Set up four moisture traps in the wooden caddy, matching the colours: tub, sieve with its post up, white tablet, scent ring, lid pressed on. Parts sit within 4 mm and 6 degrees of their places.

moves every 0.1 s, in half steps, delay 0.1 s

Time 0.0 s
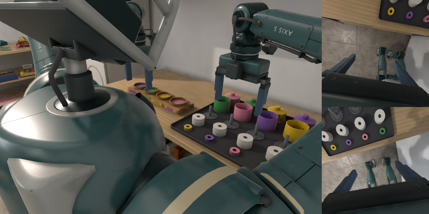C527 R548566378500600500563500422110e573523308 L479565419500600500563500422110e405516425

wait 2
R500502500
Re503494501 L500502500e499494503
Re504488500 Le500488504
Re506486499 Le499484507
Re506486499 Le499484507
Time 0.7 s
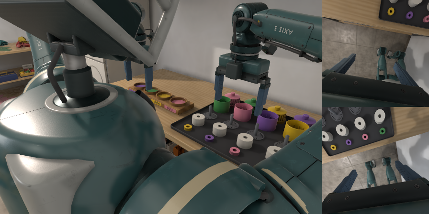C527 R548567378500600500563500422110e574522308 L479565419500600500563500422110e405515426

Re506484499 Le499480507
R500502500e507482501 Le501478508
Re507480501 Le500476509
Re507478501 Le500474509
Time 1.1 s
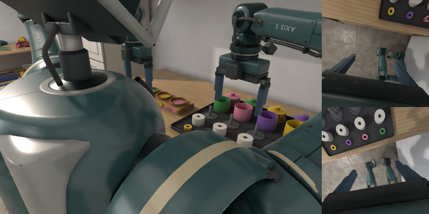C527 R548567378500600500563500422110e575519308 L479565419500600500563500422110e405511427

Re507478501 Le502474510
Re507476501 Le502472510
Re507476501 Le502470510
Re506476504 Le504468509
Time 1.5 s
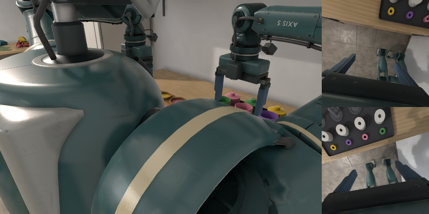C527 R548567378500600500563500422110e577514308 L479565419500600500563500422110e405505429

Re506476504 L499500498e504468509
Re506476504 Le506468508
Re505476502 Le506468508
Re503478503 Le508468507
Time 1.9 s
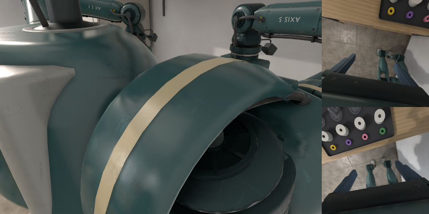C527 R548567378500600500563500422110e578508309 L479565419500600500563500422110e406498431

Re503480503 Le508470507
Re503482503 Le508474507
R500500500e503486503 Le505480506
Re501488502 L500498500e504484505
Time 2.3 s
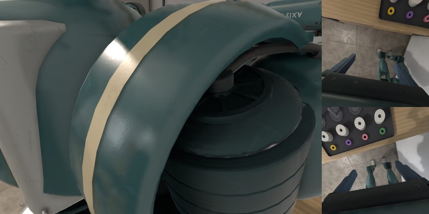C527 R548567378500600500563500422110e579504310 L479565419500600500563500422110e408491433

R500498500 Le503486503
hold
hold
hold
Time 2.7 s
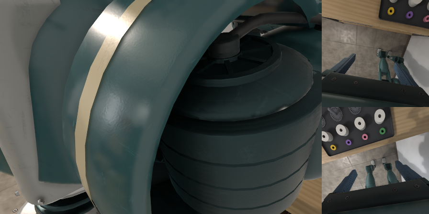C527 R548567378500600501563501422110e579502310 L479565419500600500563500422110e409489434

hold
hold
B502502503
B504506508
B508510513
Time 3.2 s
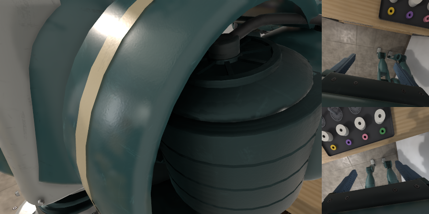C527 R548567379500600501563501422110e579502311 L479565419500600500563500422110e408489434

B511514518
B514518524
B516522529
B519525533
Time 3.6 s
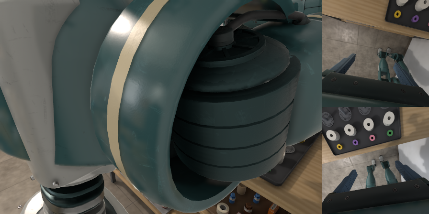C527 R544567390500600501567501426110e579502324 L474565427500600500567500426110e402489438

B521528537
B524532541
B525534544
B526536546
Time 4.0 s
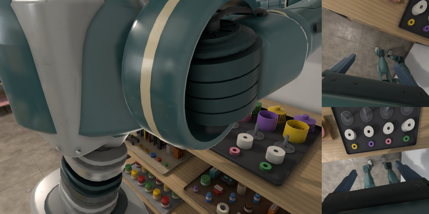C527 R535567413500600501575501433110e577502351 L461565442500600500575500434110e388489445

B527538550
B528539551
B529539551
B529540551
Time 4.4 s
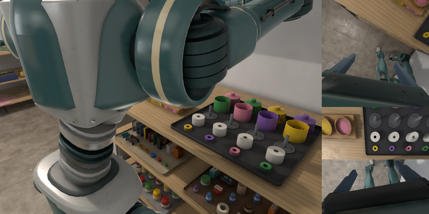C527 R518567443500600500584500445110e569502387 L441565461500600500584500445110e369489453

B529540551
B528539551
B527538550
B527537548
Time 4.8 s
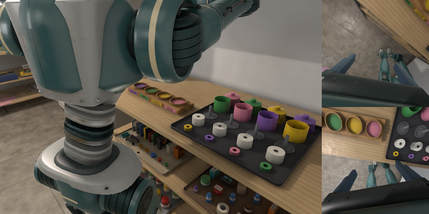C527 R497567471500600500591500459110e555502424 L417565476500600500591500459110e347489458

B525534545
B524532542
B522529538
B520526534
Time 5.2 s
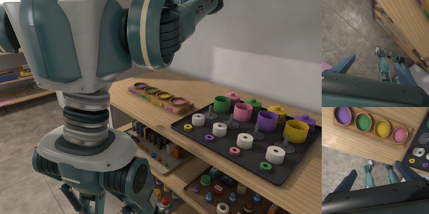C527 R474567492500600500596500472110e538502454 L394565487500600500596499472110e328489459

B517523530
B515520526
B512516521
B509511515
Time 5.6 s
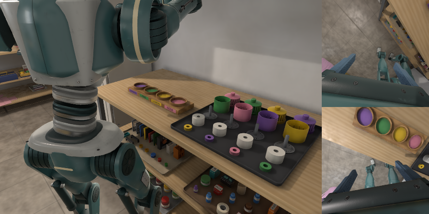C527 R457567505500600500598500481110e525502473 L378565493500600500598500481110e314489458

B505507510
B502503505
hold
hold
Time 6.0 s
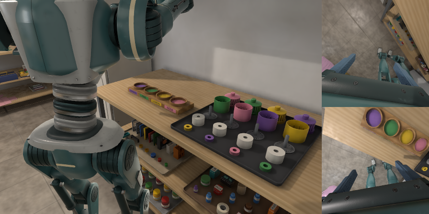C527 R450567509500600500599500484110e519502480 L372565494500600500599500484110e310489457

hold
hold
L500500500
hold
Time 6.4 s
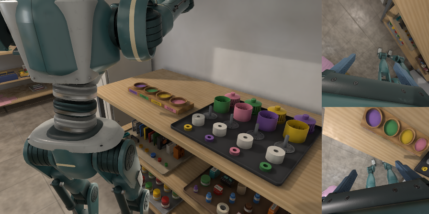C527 R451567509500600500599501484110e520502479 L372565494500600500599500484110e310489457

hold
R518504487500504500484
R539506474500508500500
R563510459500512500500
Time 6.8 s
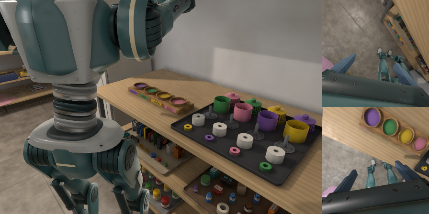C527 R453567507500600500598500482104e521502479 L372565494500600500599500484110e310488458

R582514448500514500500
R590516442500516500500
R589514440500518500500e582504430
R591516439499520498500e579508423
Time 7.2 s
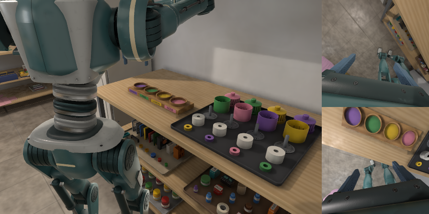C527 R470570496499600501596501471094e537503469 L372565494500600500599500484110e310489457

R589514440499520498500e575510413
R593516438498520501500
R589516440498522501500
R589516440499522498500
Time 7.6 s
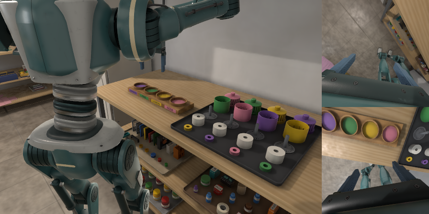C527 R490573483499600501590502457094e554506449 L372565494500600500599500484110e310489457

R591516439499522498500
R592516436499524498500
R592516436497524499500
R589516440498524501500
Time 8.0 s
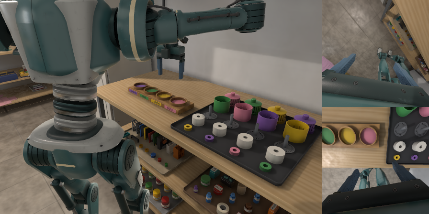C527 R510577470499600501581501442094e565514423 L372565494500600500599500484110e310489457

R589516440500526500500
R592516436499526498500
R591514439499524498500e466546377
R591516439499524498500
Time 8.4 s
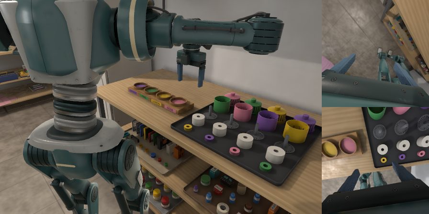C527 R529580457499600501569501428094e564523392 L372565494500600500599500484110e310489457

R589516440500526500500
R592516436497526499500
R592516436497524499500e454522433
R591516439500524500500e457518445
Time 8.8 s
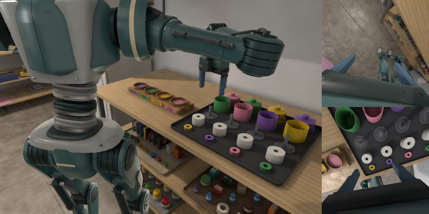C527 R549583444499600500555501416094e554530371 L372565494500600500599500484110e310489458

R591516444500524500500e466512458
R593518449499522498500e478508475
R596522459499522498500e491504489
R600528473499522498500e509498509
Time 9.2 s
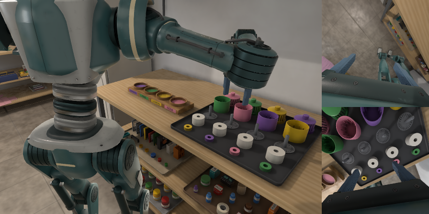C527 R569587433499600501539501408094e546534361 L372565494500600500599500484110e310488458

R602532489500520500500e524498529
R602536511500518500500e537496547
R597540531499518498500e547490564
R589542547499516498500e551486580
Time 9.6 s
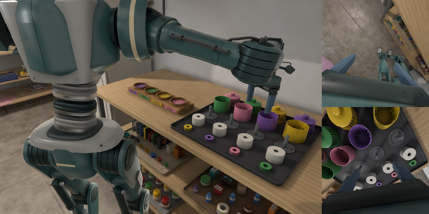C527 R591595432498600501525501403094e551533366 L372564494500600500599500484110e310489457

R578540557501514497500
R561530553501512497500
R542520540501512497500
R521510523
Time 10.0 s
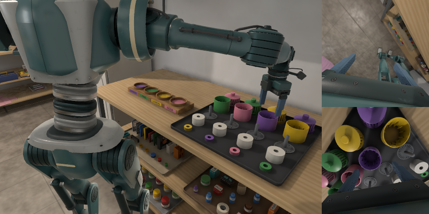C527 R606602442499600500515501401094e560529383 L372565494500600500599500484110e310489457

R507504510
hold
hold
R502514504e505488511
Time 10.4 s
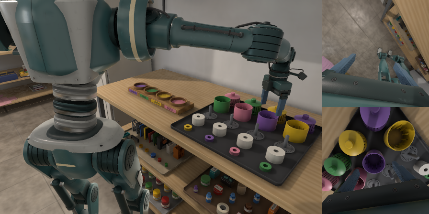C527 R608603444500600501513501401094e562528387 L372565494500600500599500484110e310489457

R501530508e508480523
R501542508e512482532
R502546505499500498500e510486533
R503544501e507490530
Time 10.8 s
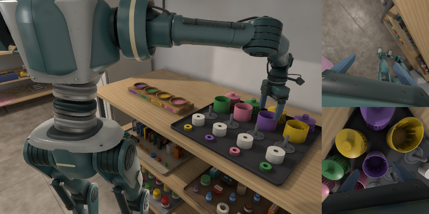C527 R608610445499600501513501401094e563524392 L372565494500600500599500484110e310488458

R501536502
R500522500
hold
hold
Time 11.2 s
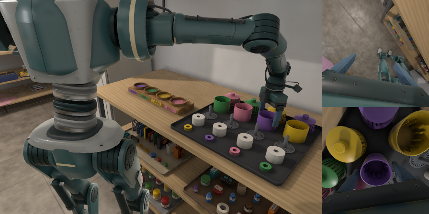C527 R608617445500600500513500401094e565523397 L372565494500600500599500484110e310488458

R500498500500500500477
hold
hold
hold
